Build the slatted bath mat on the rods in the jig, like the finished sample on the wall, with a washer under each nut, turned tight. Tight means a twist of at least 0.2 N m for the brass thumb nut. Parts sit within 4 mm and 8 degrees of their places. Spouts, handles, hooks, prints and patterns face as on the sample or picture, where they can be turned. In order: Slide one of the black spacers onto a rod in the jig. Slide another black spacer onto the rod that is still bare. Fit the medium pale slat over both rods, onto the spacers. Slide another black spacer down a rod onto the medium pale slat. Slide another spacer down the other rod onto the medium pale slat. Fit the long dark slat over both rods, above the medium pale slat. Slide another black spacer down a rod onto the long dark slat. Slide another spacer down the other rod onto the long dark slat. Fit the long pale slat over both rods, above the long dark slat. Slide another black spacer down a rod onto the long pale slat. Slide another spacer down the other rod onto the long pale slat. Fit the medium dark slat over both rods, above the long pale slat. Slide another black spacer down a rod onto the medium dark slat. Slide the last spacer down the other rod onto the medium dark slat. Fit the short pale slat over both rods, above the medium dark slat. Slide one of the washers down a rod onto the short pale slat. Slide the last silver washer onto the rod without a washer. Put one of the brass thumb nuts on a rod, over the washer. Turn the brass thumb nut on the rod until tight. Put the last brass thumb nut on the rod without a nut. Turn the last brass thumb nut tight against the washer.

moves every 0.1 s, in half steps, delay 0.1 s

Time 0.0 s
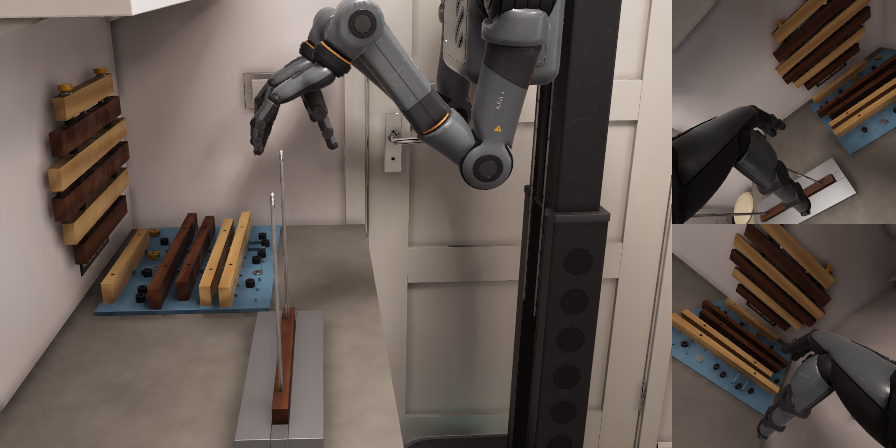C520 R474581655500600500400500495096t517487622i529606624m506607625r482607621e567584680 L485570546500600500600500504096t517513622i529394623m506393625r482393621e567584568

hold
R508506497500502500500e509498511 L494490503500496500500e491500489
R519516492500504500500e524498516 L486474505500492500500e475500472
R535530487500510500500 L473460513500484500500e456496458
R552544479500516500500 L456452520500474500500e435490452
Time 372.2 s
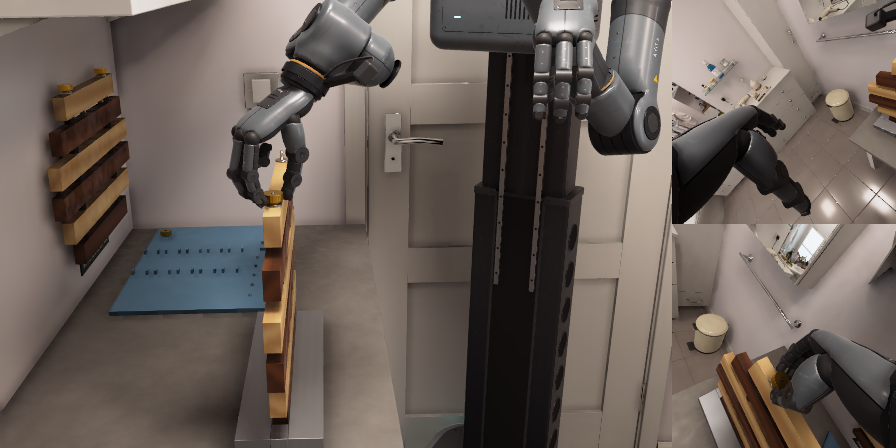C520 R481571477500600500412499453021t517526623i525565625m506564625r487540567e495537578 L568542478500600500523500597096t517513622i529394623m506393625r482393621e616564538

R502500502500536500500m500495500
R502500502502534500500t501506499i500496499m500497499
R502500500502532500500t502518496i499491498m500494497r500500498
R502500498500528500500t503527492i499486496m500491495r500500497
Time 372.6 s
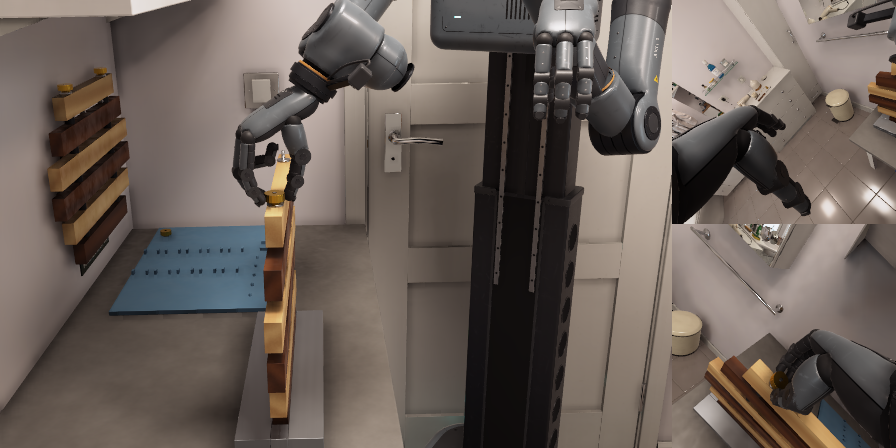C520 R481571477500600500402500480020t516525623i525565625m506559625r487540567e501535573 L568542478500600499523500597096t517513622i529394623m506393625r482393621e616564538

R502500498500526500500t505527490i499485495m500490494
R502500500500526500500t507527490i499483494m500489494r500500497
R502500500500526500500t508526491m500489495r500500497
R502500500500522500500r500500497
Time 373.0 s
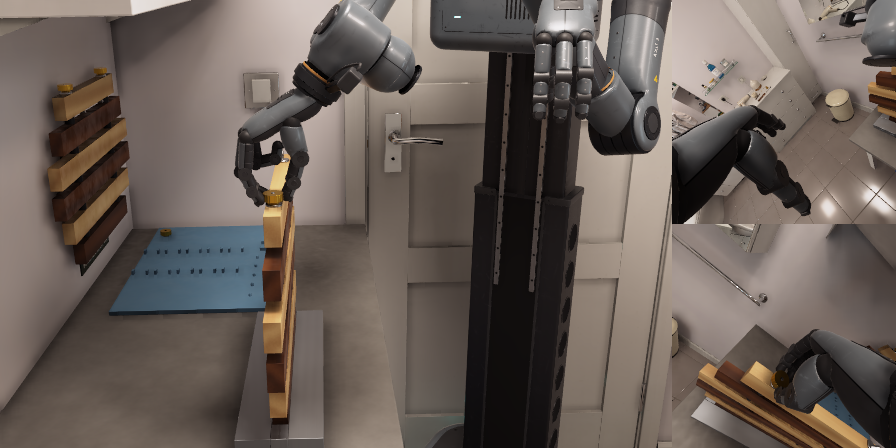C520 R481571477500600500400500501015t513530623i525564625m506558623r487540563e506532568 L568542478500600500523500597096t517513622i529394623m506393625r482393621e616564538

R502500500500514500500t509526491m500490496r500500497
hold
R500500496t510526490r500501497
hold
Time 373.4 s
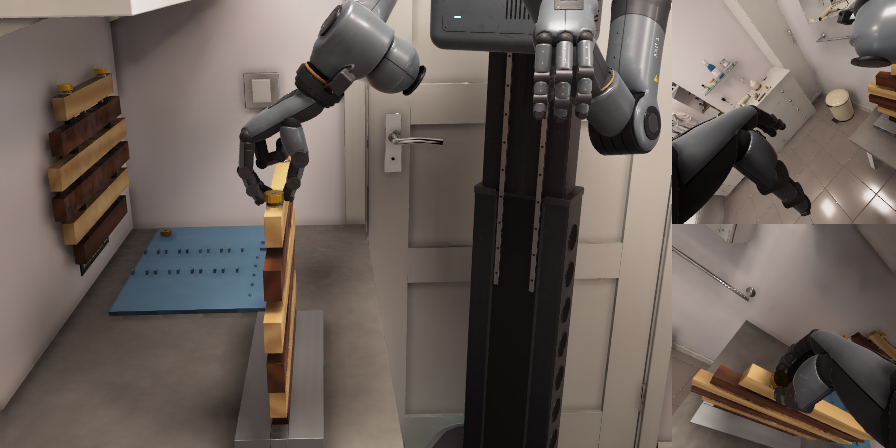C520 R481570477500600499401500512014t513530623i525564625m506557624r487540560e509530565 L568542478500600499523500597096t517513622i529394623m506393625r482393621e616564538

hold
R502500496500510500500t510526491i498482494r500501499
R502500496500520500500
R502500496500514500500
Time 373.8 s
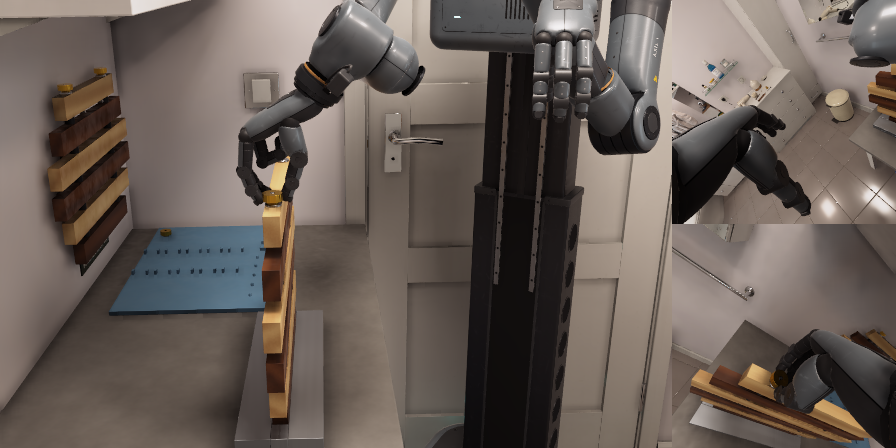C520 R481570477500600500401500515014t513530623i525564625m506557624r487541557e510529564 L568542479500600499523500597096t517513622i529394623m506393625r482393621e616564538

hold
hold
Rt511526490m500492496r500501499
R502502496500502500500
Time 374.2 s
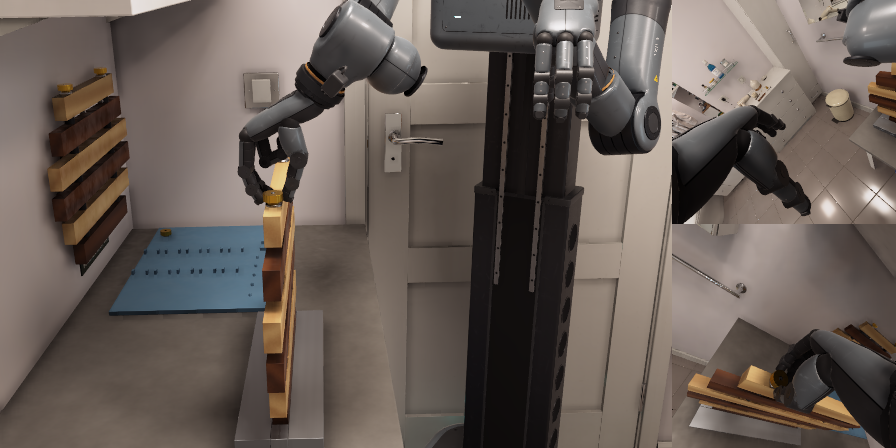C520 R481570477500600500402500521014t514530623i525564625m506557624r487542557e511527563 L568542478500600499523500597096t517513622i529394623m506393625r482393621e616564538

R502502496500512500500
R502502496500520500500
R502502496500514500500
R501500494
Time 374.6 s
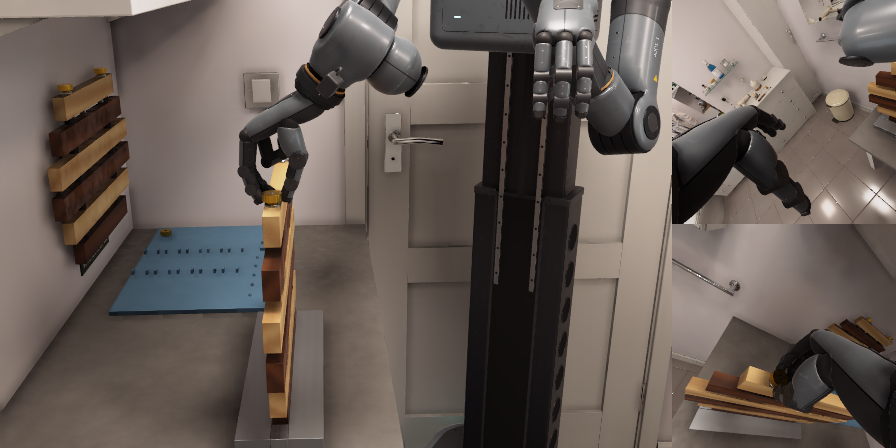C520 R481570478499600500404499529013t515531623i525565625m506555623r486543556e514524561 L568542479500600499523501597096t517513622i529394623m506393625r482393621e616564538

Ri498480493m500495498
hold
R500500496500498498500t507519494i499485495m500497499
R502500498500488498500t502507499i499495499m500499500
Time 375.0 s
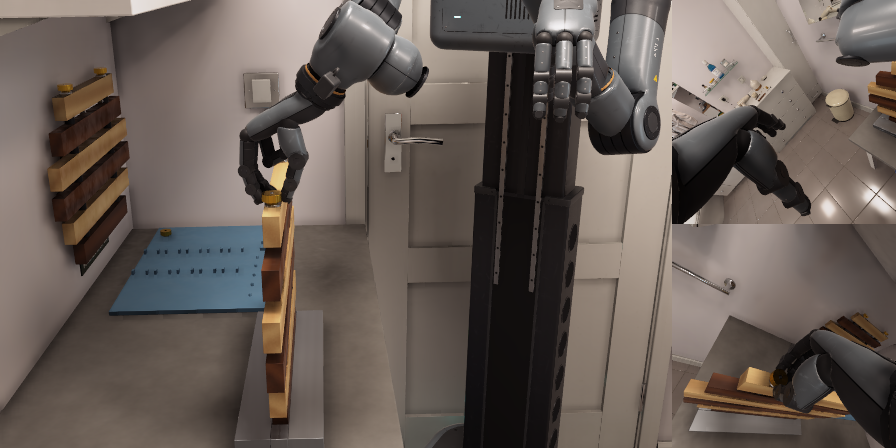C520 R481570477499600500405499531012t515531622i525565625m506555623r486543556e515524560 L568542479500600499523500597096t517513622i529394623m506393625r482393621e616564538

R502500502500476500500t500499500i500501500m500501500e462532528
R500500502500462500500t500499500i500501500
R498500500500446498500t500498499i500501499m500502499
R498500500500428498500t500498500i500501500m500503500
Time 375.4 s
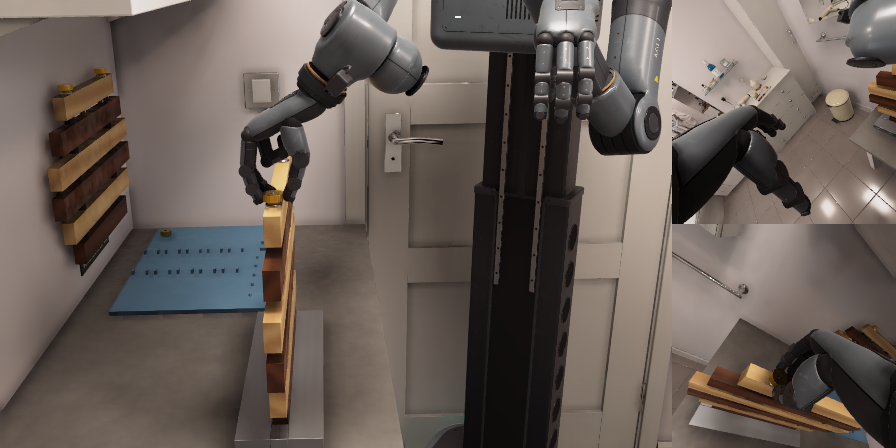C520 R482571478499600500401499514016t515529623i525568626m506556623r486543556e508530565 L568542478500600500523500597096t517513622i529394623m506393625r482393621e616564538

R498498498498414500500t500495500i500504499m500509500r500499502
R498500498498422500500t501492500i501507499m500515501r500499505e437524562
R498500500500438500500t501495500i500504499m500513501r500499505
R498498498500464500500t501497501i500501500m500509502r500499505
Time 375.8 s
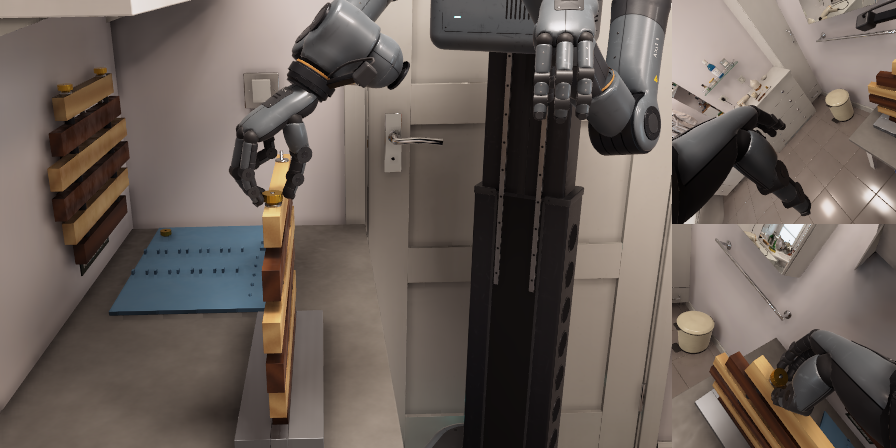C520 R481571478500600500409500458027t516524623i526572625m506565623r487542558e495537578 L568542478500600500523500597096t517513622i529394623m506393625r482393621e616564538

R497498494m500502501r500499505
Ri500499500r500499505
R500500498500500500500
hold
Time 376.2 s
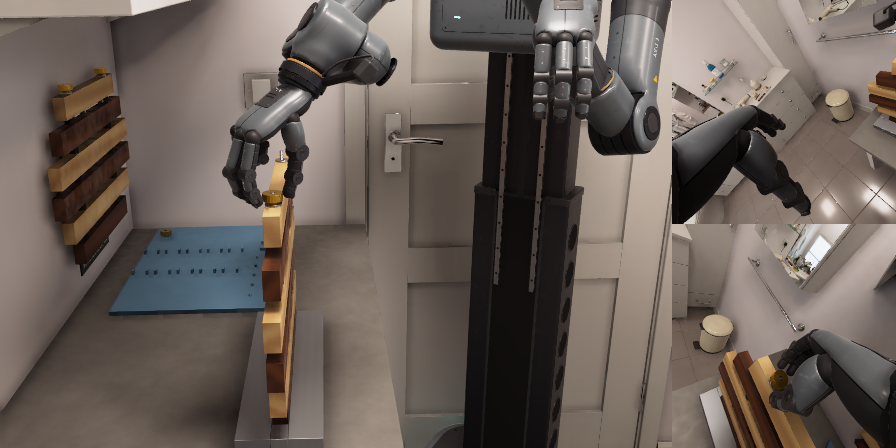C520 R481571477500600500417500444035t516521624i526573625m506572625r487541565e492537581 L568542478500600500523500597096t517513622i529394623m506393625r482393621e616564538

hold
hold
hold
Rt500505500i500496500m500495500
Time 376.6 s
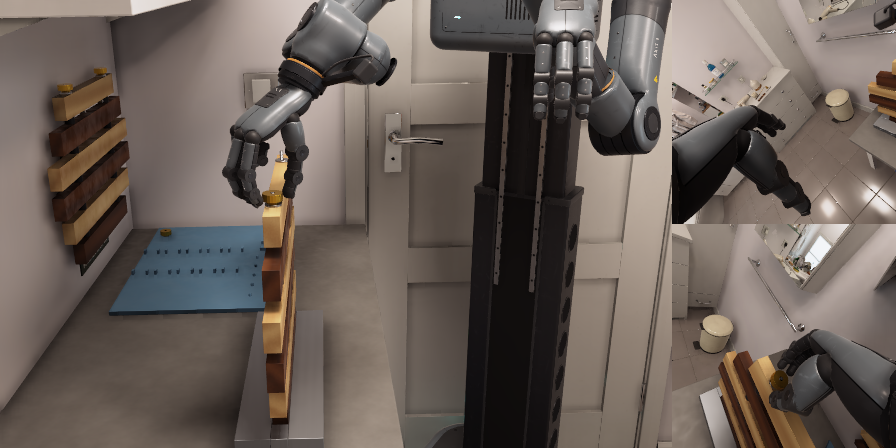C520 R481570477500600500417500444034t516521624i526572624m506572625r487541566e492537581 L568542478500600500523500597096t517513622i529394623m506393625r482393621e616564538

R502500498
Rt500505500i500496500m500495500
R500500500500502500500t500505500i500496500m500495500
R500500500500516500500i500496500m500495500
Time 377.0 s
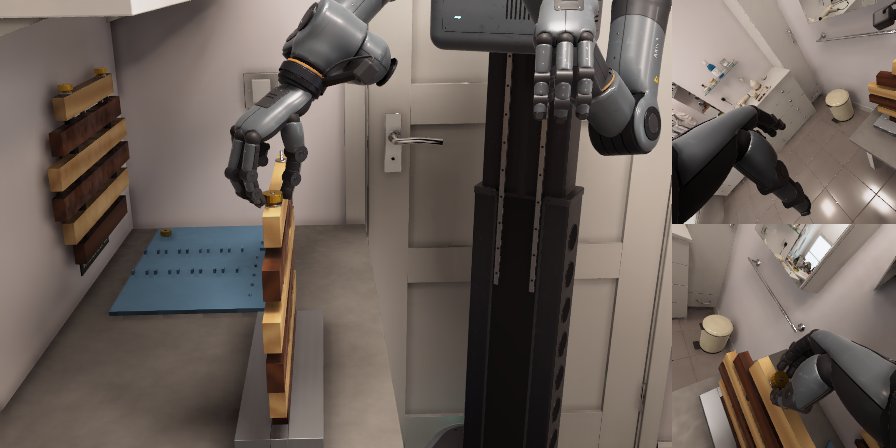C520 R481571477500600500417500444025t517526624i525569624m506567625r487541566e492537581 L568542478500600500523500597096t517513622i529394623m506393625r482393621e616564538

R502500500500532500500t500504500i500496500m500495500
R502500500500538500500t500499500i500501500m500495500
R502500500500538500500i500501500m500495500
R502500500500536500500t502507498i500497499m500498499
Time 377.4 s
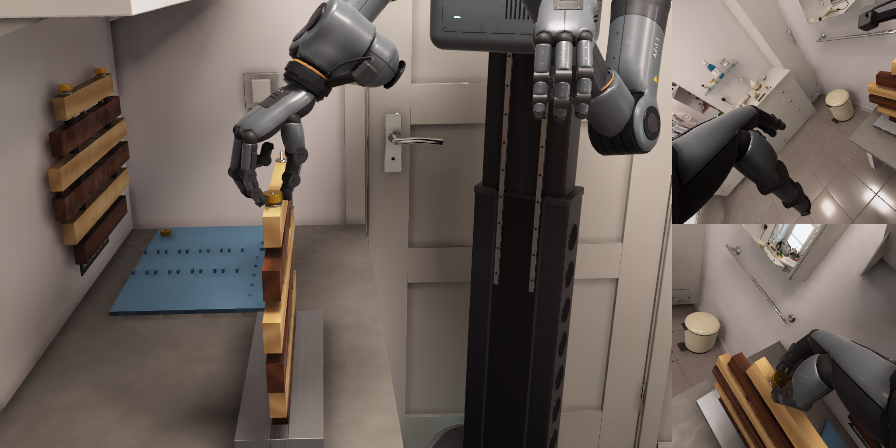C520 R481570477500600500408500462020t516528624i525566625m506562625r487541566e496537577 L568542478500600499523500597096t517513622i529394623m506393625r482393621e616564538

R502500500500534500500t503519495i499491498m500495497r500500498
R500500500500532500500t504528491i499487497m500491495r500500497
R502500498500530500500t505528490i499486496m500489495
R502500498502528500500i499484495r500500497
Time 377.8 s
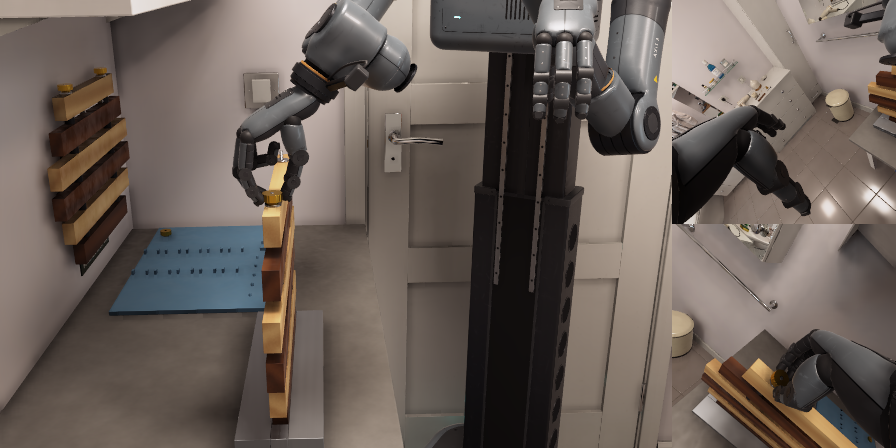C520 R481571477500600499401500487015t514531623i525566625m506560624r487541565e502534571 L568542478500600499523500597096t517513622i529394623m506393625r482393621e616564538

R502500500502526500500r500500497
R500500500500524500500t509526490
R500500500500522500500t510526491r500500497
R500500498500514500500
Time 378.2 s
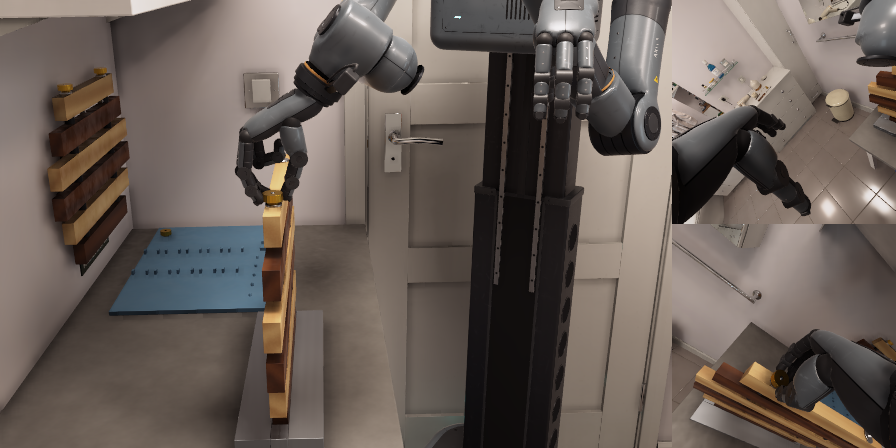C520 R481571477500600500400500507013t511532623i525566625m506558624r487541561e507531566 L568542478500600500523500597096t517513622i529394623m506393625r482393621e616564538

hold
Rt510524490i499483494m500493496r500501498
hold
R502500496500502500500
R501500494500512500500t511524491m500494497r500501499
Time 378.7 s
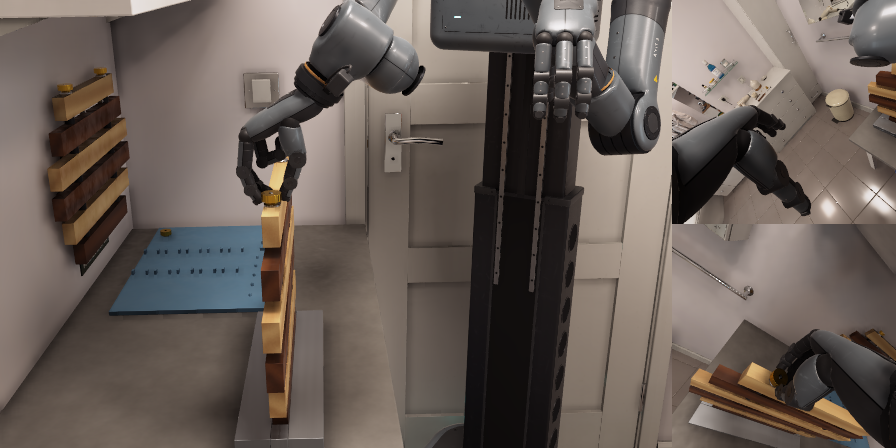C520 R481571478500600500401500513012t513533623i525566625m506557623r487541558e509529565 L568542479500600499523500597096t517513622i529394623m506393625r482393621e616564538

R501500494500518500500
R501500494500512500500i498481493m500499500r500501499
hold
hold
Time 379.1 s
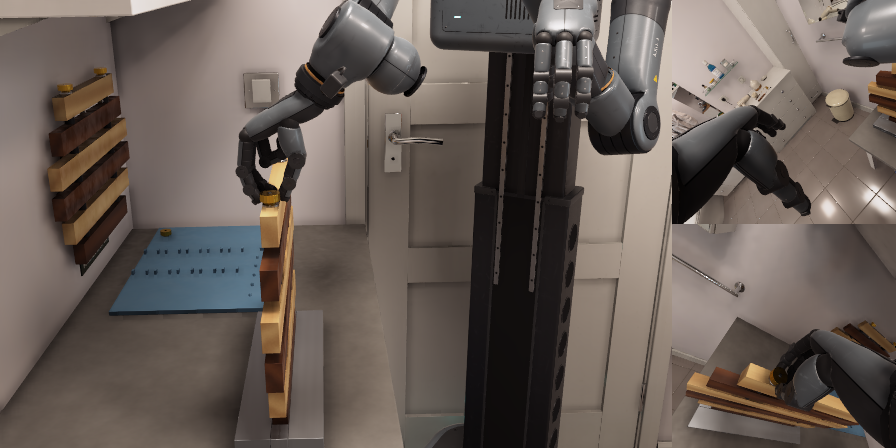C520 R481571478499600500403499523009t513534622i525567625m506553621r486543557e512527562 L568542479500600499523501597096t517513622i529394623m506393625r482393621e616564538

hold
R502500498498490498500t506512496i499490497
R504498502498478498500t499500500i500500501
R502498502500468500500t500499500i500501500m500501500e461528532
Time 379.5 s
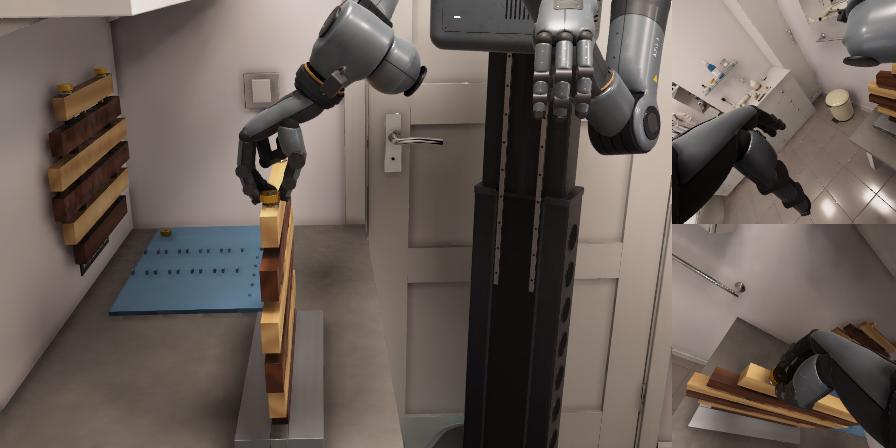C520 R481571478500600500402500520009t514534622i525568625m506553621r486543556e511528564 L568542479500600499523500597096t517513622i529394623m506393625r482393621e616564538

R500500502500458500500t500498500i500501500m500502500
R498500500500444500500t500498500i500501499m500504500
R498498500500436500500t500497500i500502500m500505501 L498500500
R500498498500440500500t501490501i501507500m500517503r500499504
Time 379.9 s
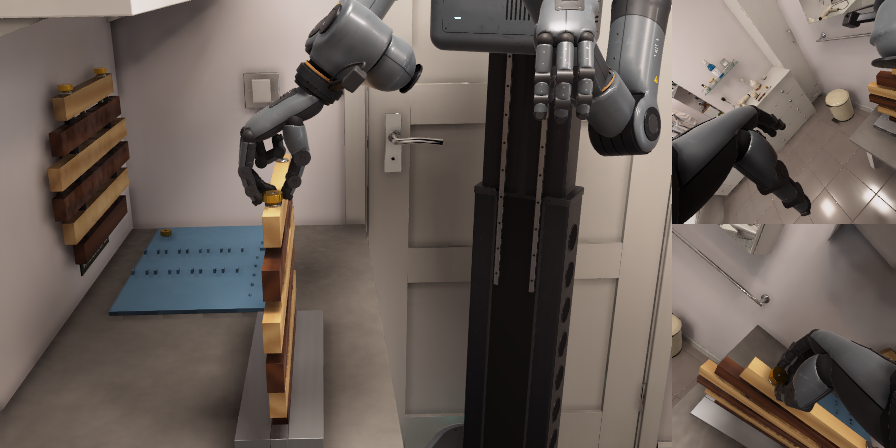C520 R482571478500600500401500488013t513532622i526571625m506553620r486543556e501535572 L568542478500600500523500597096t517513622i529394623m506393625r482393621e616564538

R502500498500452500500t502491501i501507500m500518503r500499505
R501500494500474500500t503493501i500504499m500512502r500499505
R501500490500490500500i500499499m500504501r500499505
R501500490i500496500r500499505
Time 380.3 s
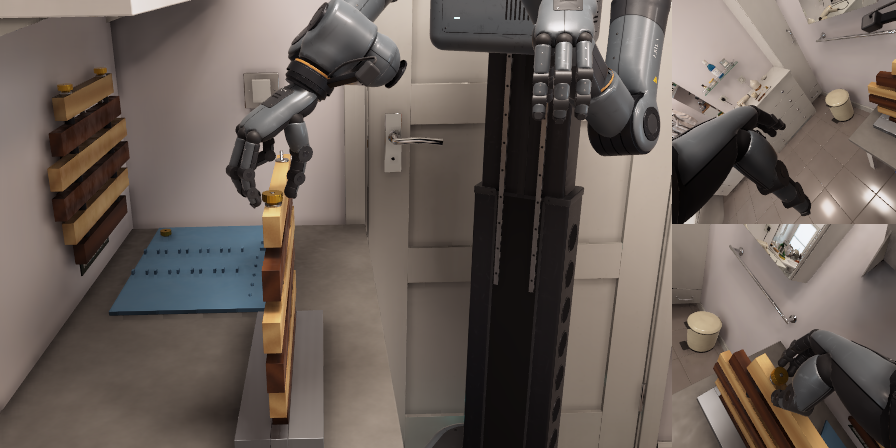C520 R482571478500600500411500455035t515523623i526577625m506572624r487542561e495538579 L568542478500600500523500597096t517513622i529394623m506393625r482393621e616564538

Rt501499500i500496500r500499504
Ri500497500
hold
Rt500502500i500498500m500498500
R500500498t500504500i500496500m500495500
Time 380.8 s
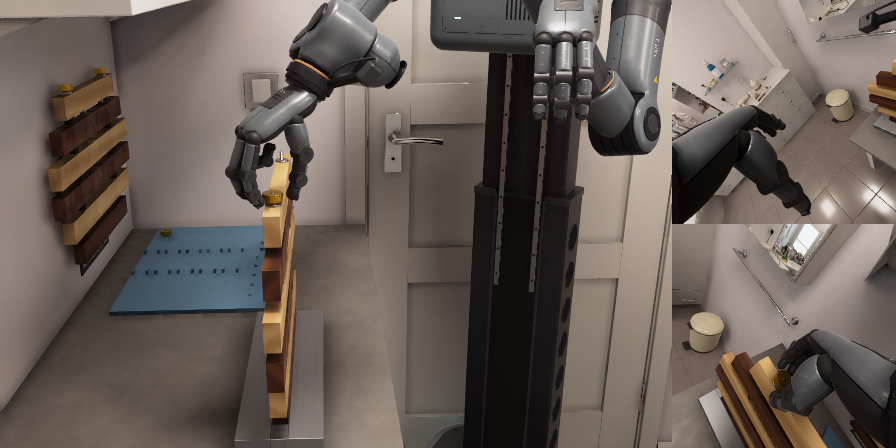C520 R482571477500600500411500454034t517522623i526573624m506572624r487540566e495537578 L568542478500600500523500597096t517513622i529394623m506393625r482393621e616564538

R500500496t500504500i500496500
Rt500504500i500496500m500495500 L502500500
R500500498500502500500t500504500i500496500m500495500
R500500500500516500500i500496500m500495500
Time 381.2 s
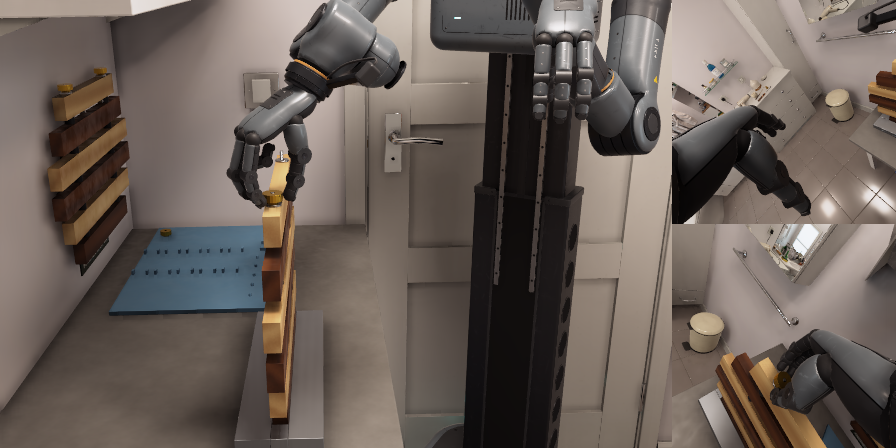C520 R482571476500600500411500454025t517526623i525568624m506567624r487540566e496537577 L568542478500600500523500597096t517513622i529394623m506393625r482393621e616564538

R500500500500532500500t500499500i500496500m500501500
R502500500500536500500i500496500m500501500
R502500500500534500500t500501500i500501500m500499500
R500500500500532500500t501511498i500497499m500493498r500500499
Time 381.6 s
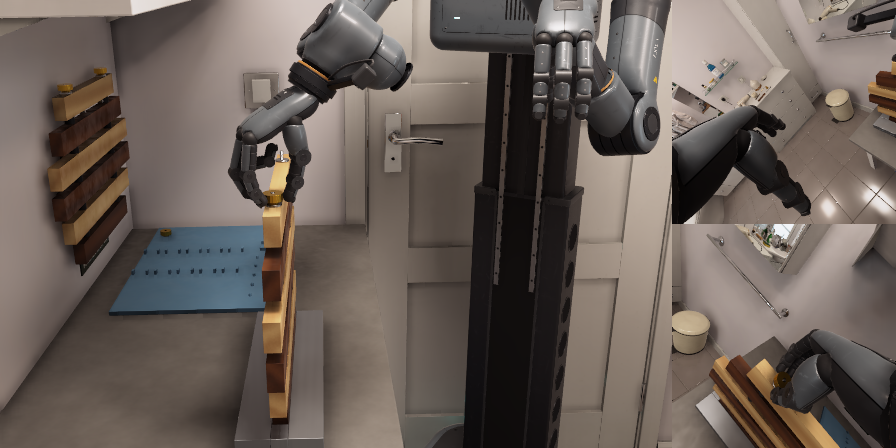C520 R482571476500600500404500472022t517526624i525564625m506566625r487540566e500536573 L568542478500600500523500597096t517513622i529394623m506393625r482393621e616564538

R500500500500530500500t501517496i500494498m500491497r500500497
R500500502500528500500t501512497i500495499m500493498
R500500502500526500500t502513496i500495498m500491496r500500497
R500500502500524500500t503516495i500494498m500490496r500500497
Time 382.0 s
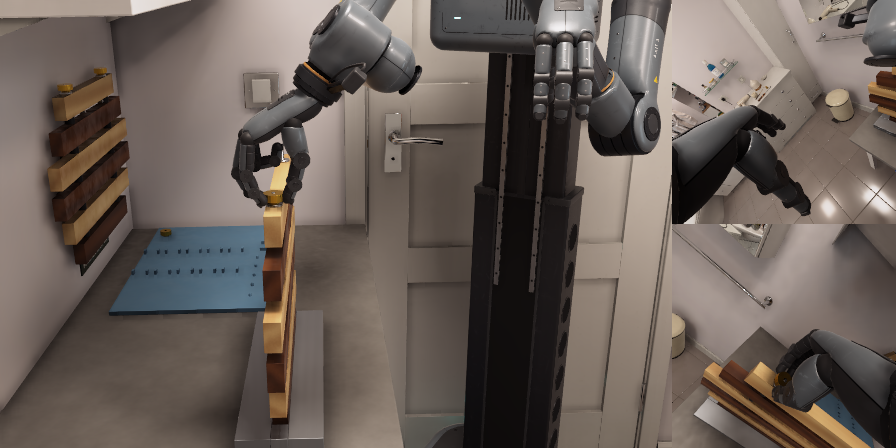C520 R482571476500600500400500495018t516529623i525563624m506565625r487540564e505532568 L568542478500600500523500597096t517513622i529394623m506393625r482393621e616564538

R502500502500522500500t504519494i499493498m500488495r500500497
R500498502500522500500t505521493i499493498m500487495r500500497 L500498502
R500500502500522500500t506524491i499491497m500486494r500500497
R500500502502516500500t506525491m500485494
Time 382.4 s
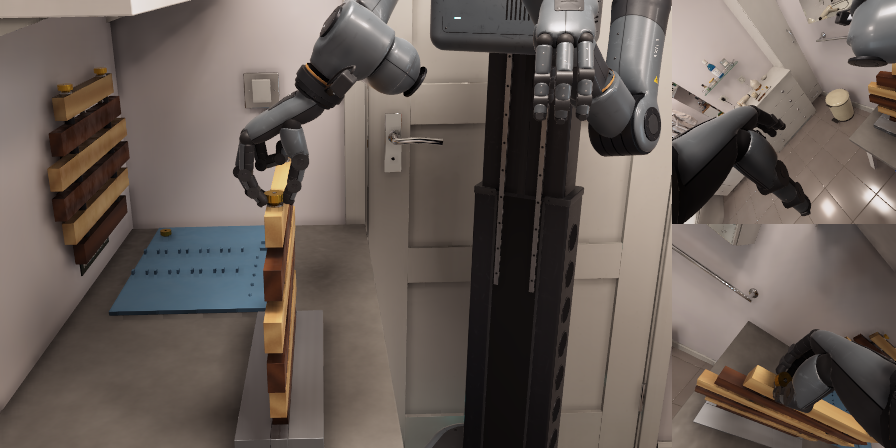C520 R481571475500600499401500513017t514530623i525562624m506565625r487540560e510529564 L568542478500600500523500597096t517513622i529394623m506393625r482393621e616564538

R500498504502510500500t507524491r500501498
R500500504500508500500
R500500504500508500500
R500498504500508500500t508524491r500501499
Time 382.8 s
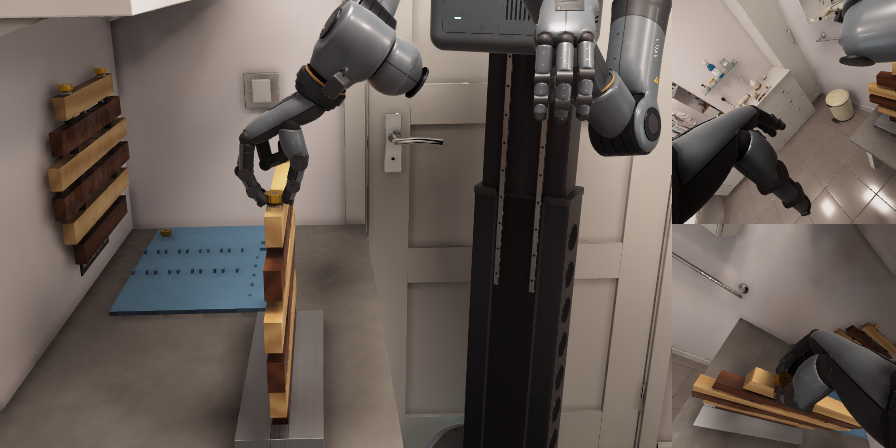C520 R481571475500600500402500522016t514530623i525562624m506565625r487541558e513526561 L568542478500600500523500597096t517513622i529394623m506393625r482393621e616564538

R500500504500508500500
hold
hold
hold
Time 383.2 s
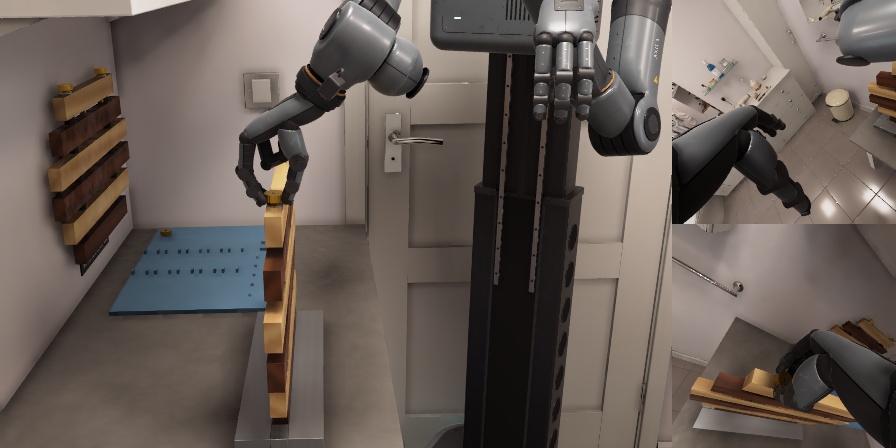C520 R481571475500600500403500526016t514530623i525562624m506565625r487542557e514524560 L568542478500600500523500597096t517513622i529394623m506393625r482393621e616564538

R500500502500512500500
R500500502500520500500t509524491i499490497r500501500e526462480
R500500502500516500500
R500500502
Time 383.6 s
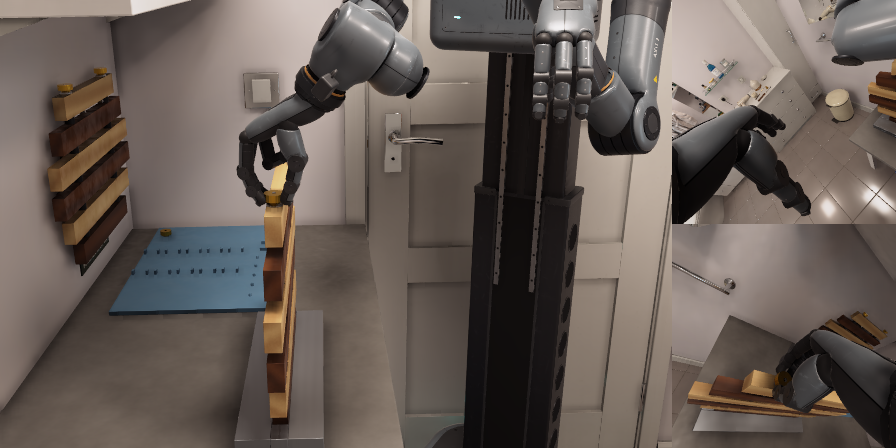C520 R481571476500600500406500534016t516530623i525562624m506564625r486543557e517520558 L568542478500600500523500597096t517513622i529394623m506393625r482393621e616564538

hold
hold
hold
R500498502e484500503
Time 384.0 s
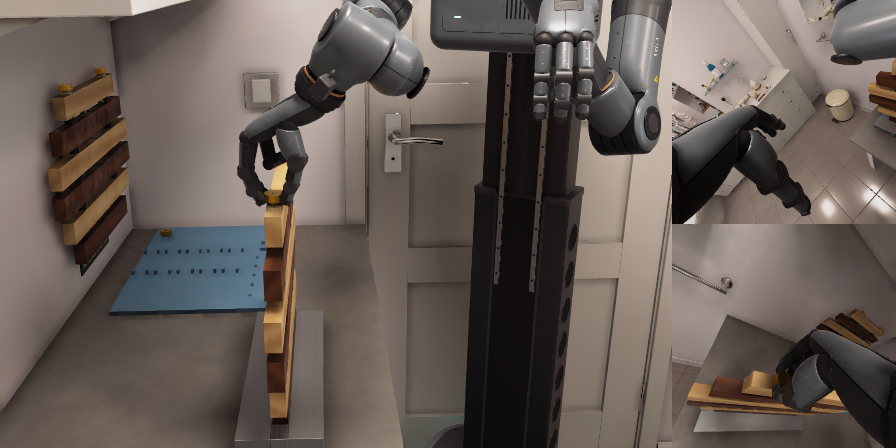C520 R481571476500600500406500535016t516530623i525562624m506564625r486543557e519518557 L568542478500600500523500597096t517513622i529394623m506393625r482393621e616564538

Re472496505
Re472490503
R500498500e476482502
Re478478500
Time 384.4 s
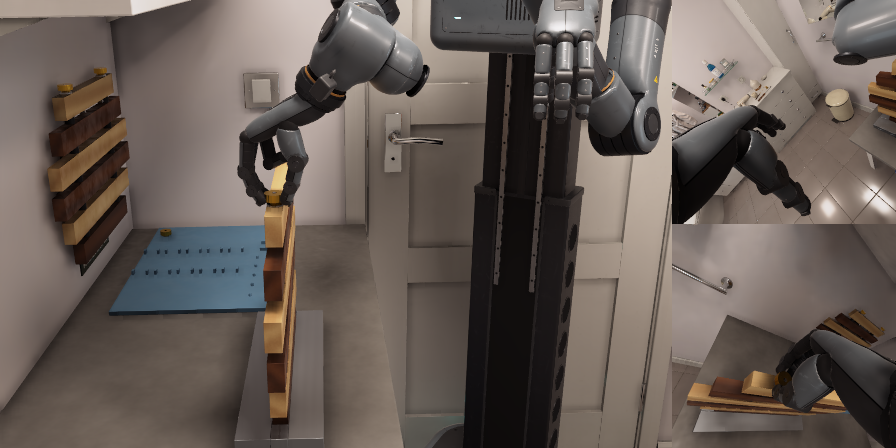C520 R481571476499600500406499535016t516530623i525562624m506564625r486543557e514518558 L568542478500600500523500597096t517513622i529394623m506393625r482393621e616564538

Re480474500
R502496500e482474502
Re486470499
Re490468499
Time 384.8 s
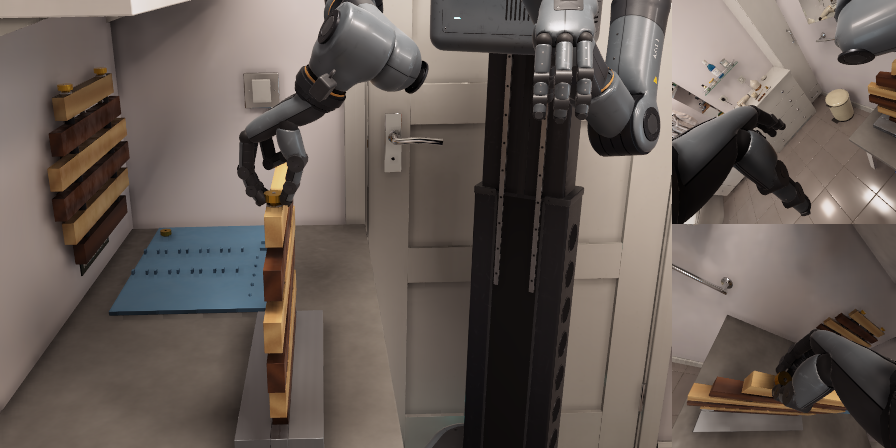C520 R481571476500600500406499535016t516530623i525562624m506565625r486543557e509513558 L568542478500600500523500597096t517513622i529394623m506393625r482393621e616564538

R502496500e496466498
R502496500498500500500e495464492
R502498500500506500500e517474492
R500498500500518498500e554502481
